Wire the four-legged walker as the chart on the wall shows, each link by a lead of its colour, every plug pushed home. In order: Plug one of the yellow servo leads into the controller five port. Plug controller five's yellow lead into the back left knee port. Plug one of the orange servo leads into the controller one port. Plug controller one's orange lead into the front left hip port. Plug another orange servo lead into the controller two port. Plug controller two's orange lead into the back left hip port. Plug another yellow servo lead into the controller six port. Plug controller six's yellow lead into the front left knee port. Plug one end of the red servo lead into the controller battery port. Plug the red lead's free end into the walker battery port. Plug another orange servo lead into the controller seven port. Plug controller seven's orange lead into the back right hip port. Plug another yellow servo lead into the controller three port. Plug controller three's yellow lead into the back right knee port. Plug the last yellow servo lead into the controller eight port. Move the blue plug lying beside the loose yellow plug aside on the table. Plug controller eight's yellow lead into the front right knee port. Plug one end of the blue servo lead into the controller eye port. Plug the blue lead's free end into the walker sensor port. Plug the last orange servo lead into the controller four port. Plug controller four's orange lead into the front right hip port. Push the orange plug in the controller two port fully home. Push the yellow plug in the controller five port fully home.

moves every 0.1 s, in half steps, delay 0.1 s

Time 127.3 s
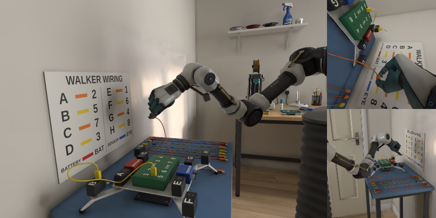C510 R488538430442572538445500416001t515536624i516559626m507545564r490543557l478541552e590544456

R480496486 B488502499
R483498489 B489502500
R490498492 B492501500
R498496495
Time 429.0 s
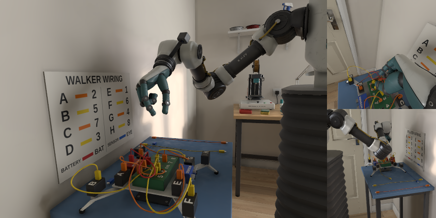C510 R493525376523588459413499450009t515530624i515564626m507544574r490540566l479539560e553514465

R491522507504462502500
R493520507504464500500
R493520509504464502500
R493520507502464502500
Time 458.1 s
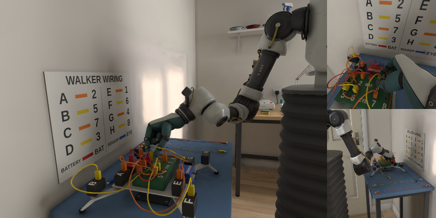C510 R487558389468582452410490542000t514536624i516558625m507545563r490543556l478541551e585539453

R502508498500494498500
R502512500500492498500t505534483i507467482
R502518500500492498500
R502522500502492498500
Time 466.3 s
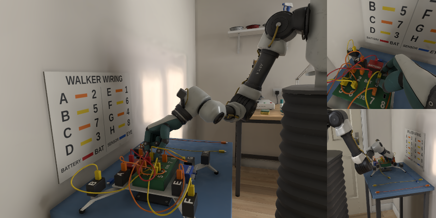C510 R488562390478586454408497538000t516538624i516559626m507545563r490543556l478541551e582538453

hold
hold
R502514498
R500508498
R500502498
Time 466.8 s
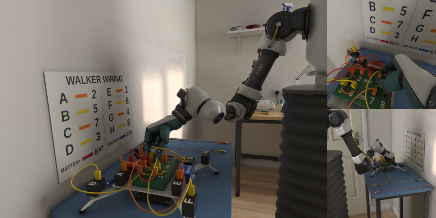C510 R488562390478586453408497538000t516538624i516559626m507545563r490543556l478541551e582538453

R500496498
R500494498
hold
hold
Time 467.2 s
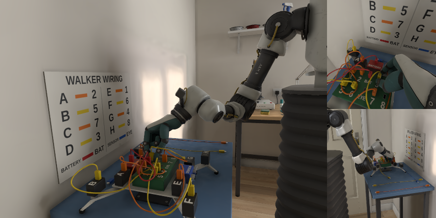C510 R488561389479586454408498538000t516537624i516558626m507545563r490543556l478541551e581538453

Rt503530486i506469484r500500501
Rt501517493i503482492m500499505r500499502l500500502
Rt500500499i500498498m500497507r500498505l500499503
Rt500495501i499504500m500499505r500498508l501498505
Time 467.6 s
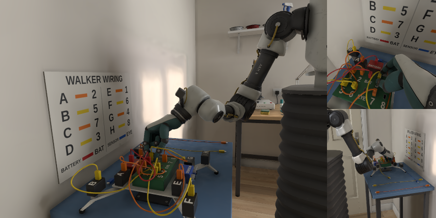C510 R487561389479586454408498538000t515536624i516558625m507544566r490542558l478541552e581538453

Rt501495500m500500503l500499503
Rt501495501i500504501m499500502r500500504
Rt501498500i500502500m499500502r500500502l500500502
Rm500500502
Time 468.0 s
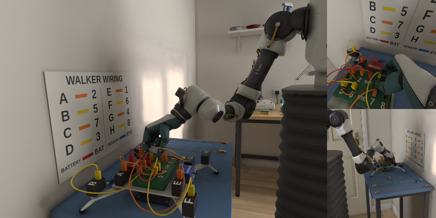C510 R487561389479586454408498538007t515531624i515562626m507543570r490540565l478540556e581538453

Rt500501500i500499500m500500502
Rm500500502l501500501
R502496500m500501502l501500501
R502490500498496500500
R500486500496494500500l500499501
R500484500494494499500
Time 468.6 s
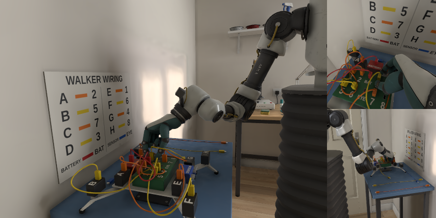C510 R487561389480586454407498538007t516531625i516562626m506544574r490540566l479540559e581538454

R500486500
R502490498498498500500
R502496498
hold
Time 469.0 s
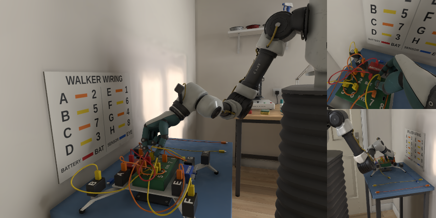C510 R487559389481585451406500535007t516531625i516562626m506544574r490540566l479539559e579536456

hold
R502498500
R502500500
hold
hold
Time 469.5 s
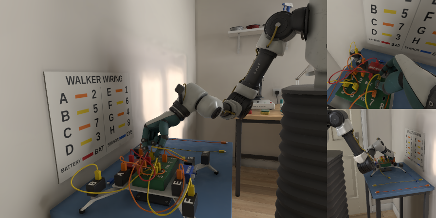C510 R487559389481585451406500535007t516531625i516562626m506544574r490540566l479539559e580536457

R502498498
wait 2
Rt499506500i500495500
hold
Rt500506500i501494500
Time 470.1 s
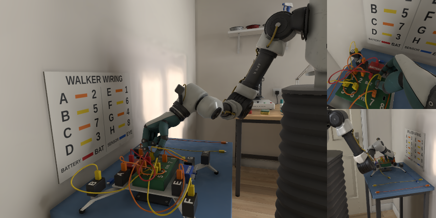C510 R487559389481585451406499535003t515534625i516560626m506544574r490540566l479539559e580536457

Rt501504499i501495499
Rt501510496i502490496m500500498r500501498l500501498
Rt501515494i502484493m500500497r500500497l501500497
Rt501517494i502484494m500500497r500500497l501501497
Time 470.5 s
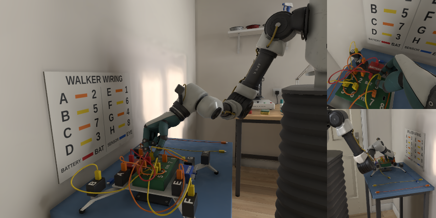C510 R487559389481585450406500535001t515535624i516558625m506544573r490540564l479539558e580536456

Ri503485494m500500497r500500497l501501497
Rm500500497r500500497
Rm500500497r500500497l500500498
hold
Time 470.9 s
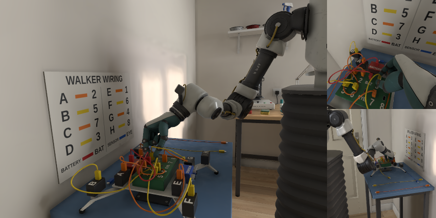C510 R487559389481585451406500535001t515535624i517557625m506544569r490540561l479540555e580536456

Rt502516494m500500497r500501497l500500498
hold
Rm500500497r500501498l500501498
hold
Rm500500497r500501498
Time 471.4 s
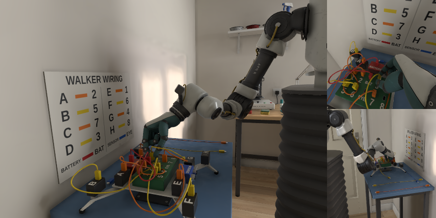C510 R487559389481585451406500535001t515535624i517558625m507544565r490541557l478541552e580536456

hold
hold
Rt503524490i503477489m500501500r499501500l500501500
Rt505533484i506469483
Ri505468483
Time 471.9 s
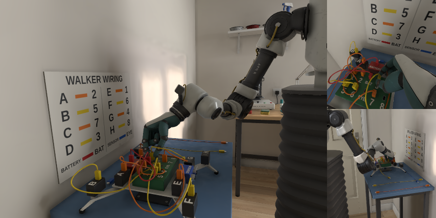C510 R487559389481585451406500535001t515536624i518557625m507545563r490542556l478542551e580536456

Rt505533484
hold
Rr500501499
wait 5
R502498500500502500500
R502502500
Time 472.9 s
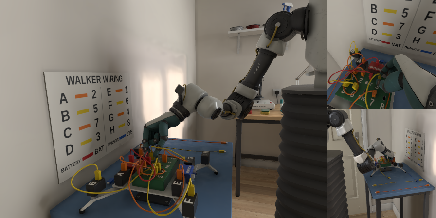C510 R487559389481585450406500535000t515536624i516557625m507545563r490543556l478542551e580536456

R504504500
R504506500
hold
hold
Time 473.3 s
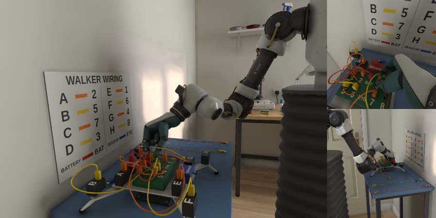C510 R487560389480585450406499535000t515536624i516557625m507545563r490543556l478542551e580537456

R502508500
hold
R504512500
R504512500
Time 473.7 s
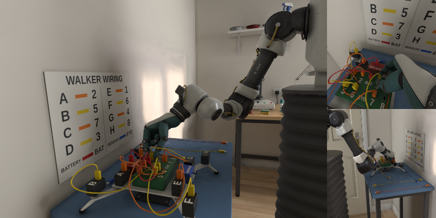C510 R487560389480584450406499535000t516536624i516557625m507545563r490543556l478542551e580537456

R504512500t504534484i507467482l500500499
hold
hold
R502512500
R502516500
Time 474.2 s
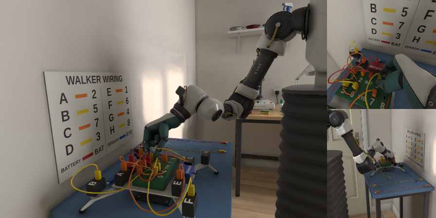C510 R487560389480584450406499535000t516536624i516557625m507545563r490543556l478542551e580537456

hold
hold
R502506500t504533484
R500498500t503526489i505474488m500500502r500499502l501499501
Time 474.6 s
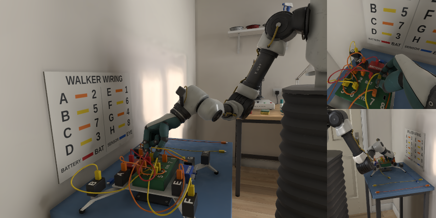C510 R487560389480584450406499535000t516536624i516557625m507545563r490543556l478542550e580537456

R500496498t501510496i502490496m500499503r500498506l501498505
Rt500499500i500502500m500499509r500496507l501498508
R502492498t500498500i500503500m500499505r500498507l500499504
R502482500t500498500i499503500l500500502
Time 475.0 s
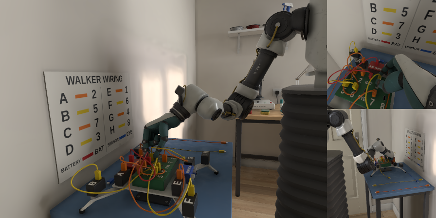C510 R487560389481585451407500535003t515534624i516559625m507544570r490540562l478540557e580537456

R504464503i499502500m499500502l500500502
R505452507i499501500r500500502
R505462505m500500502
Rt500501500m500500502
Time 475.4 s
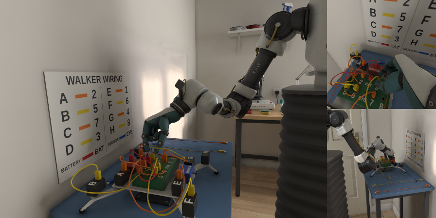C510 R487554390481585451407499536005t515532624i515561625m506544572r490540565l478540559e578535458

Ri500499500
hold
R502498500m500500501
R507494509502498500500t500496500i500503500
R519488524506498499500
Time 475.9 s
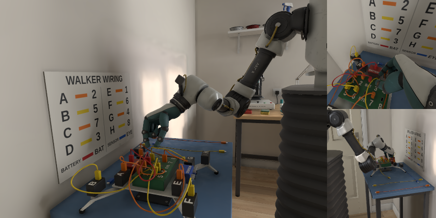C510 R488553390481585451407500535004t515533624i516560625m506544574r490540566l478540559e577535459

R529482537516496498500t500497500
R536480544526492497500
R536480544534490496500
R535484540538490495500
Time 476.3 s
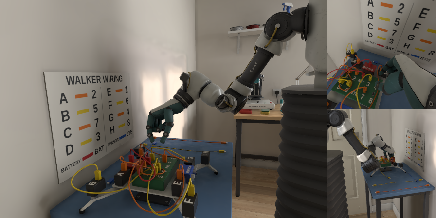C510 R492550397483589459405497532009t515530624i516563625m506544574r490540566l478540559e577532466

R533490536538490495500
R530496533538488495500
R528500529536488496500
R527504525538490495500
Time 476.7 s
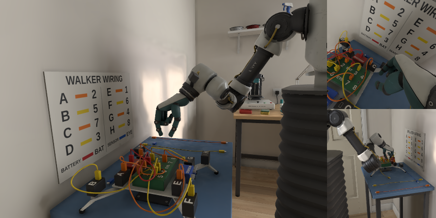C510 R499549406488598482403493524009t515530624i516563625m506544574r490540566l478540559e577531469

R527508523536490494500
R524512519537490493500
R522514517538490495500
R522516515538490495500
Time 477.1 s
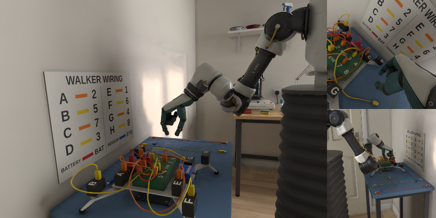C510 R504551413492600506401491515009t515530624i516563625m506544574r490540566l478540559e581535463

R522518515536492494500
R520520514536492494500
R520522512538492495500
R520522512538490495500
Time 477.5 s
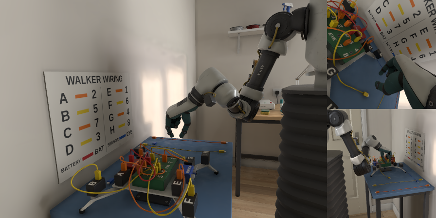C510 R508555417495595530400493506009t515530624i516563625m506544574r490540566l478540559e587540454

R520524512537490493500
R520528514537490493500
R520536512536492496500
R520542514536492496500
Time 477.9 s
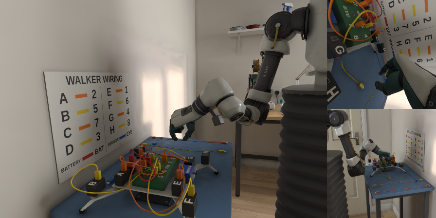C510 R512560421496584554400496498009t515530624i516563625m506544574r490540566l478540559e594542447

R518544512530492496500
R513538508518494498500
R506526503
hold
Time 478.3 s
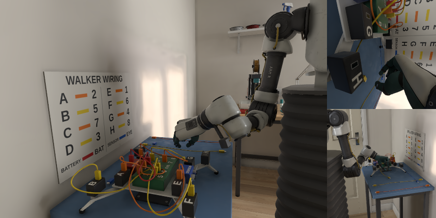C510 R515568424495572569400500493009t515530624i516563625m506544574r490540566l478540559e600544445

R502500500
hold
hold
R499522506500510500500
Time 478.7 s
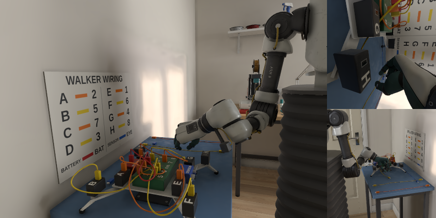C510 R515570424494572569400500492009t515530624i516563625m506544574r490540566l478540559e601544445

R496546517500518500500
R496552519500516500500
R499542512500510500500
R503528506
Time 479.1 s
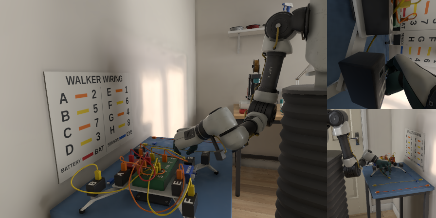C510 R515577427501572570400500501009t515530624i516563625m506544574r490540566l478540559e599544445

R502516504
R502508502
hold
hold
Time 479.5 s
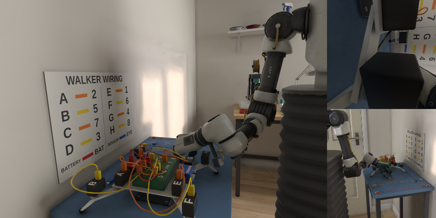C510 R515581428502572570400500503009t515530624i516563625m506544574r490540566l478540559e599544445

Rt500505500i500496500
hold
Ri500495500
Rt501504500i501494500
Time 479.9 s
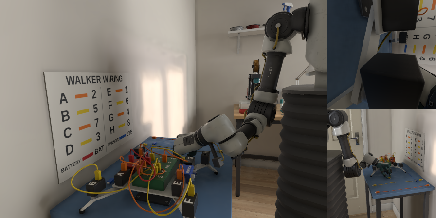C510 R515581428502572570400500503004t515534624i515561626m506544574r490540566l478540559e599544445

Rt500504500i501493500
Rt500501500i501495499
Rt501507497i502490496m500500498r500501498l501500499
Rt502513495i503485494m500500497r500500497l501500497
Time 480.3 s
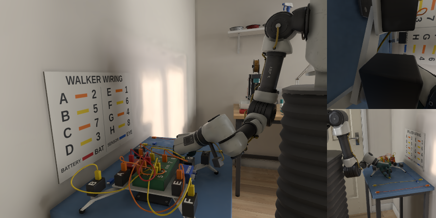C510 R515581428501572570400499503002t515534625i515560627m506544574r490540566l478540559e599544445

Rt502515494i503483493m500500497r500500497
Rm500500497r500500497l501500498
Rt501514495m500500497r500500497l501501498
Rm500500497r500500497l501501498
Rm500500497r500500497l500500498
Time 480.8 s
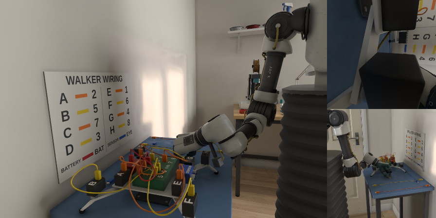C510 R515581428501572570400499503000t515536624i516558626m506544569r490540561l479540555e599544445

Ri503484494m500500497r500501497l500500498
R502494498
R502480496m500500497r500501498l500501498
R494456487496500500500
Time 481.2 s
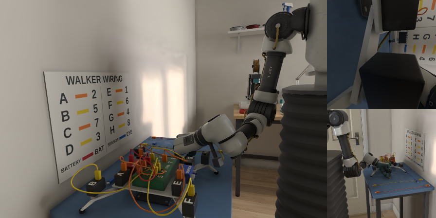C510 R515581428502572570400500503000t515536624i516558626m506544566r490541558l479541553e599544445

R485426474490502503500t501510497i501489496m500500497r500501498
R477410462484502504500t501506499i500493498m500501498l500501499
R470404453480502504500r499502499
R467406448476502505500t502507498i501493498m500500501
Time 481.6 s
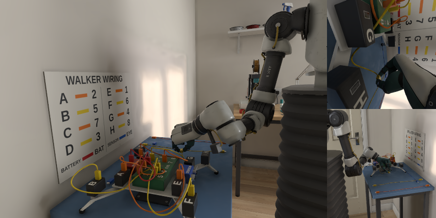C510 R511567422501577564400498504002t515535624i516558626m506545563r490542556l478542551e593543441

R465404444472502505500r500501501l500499501
R465408442470500506500
R463410442471500508500
R463412442471500510500
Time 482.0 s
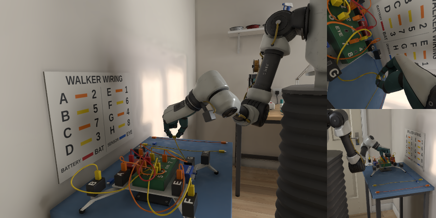C510 R504549410498588548400495505002t515535624i516559626m507545564r490543557l478541552e582539433

R463412442469502510500
R461412442467502510500
R461414442465502510500
R459414443465502510500
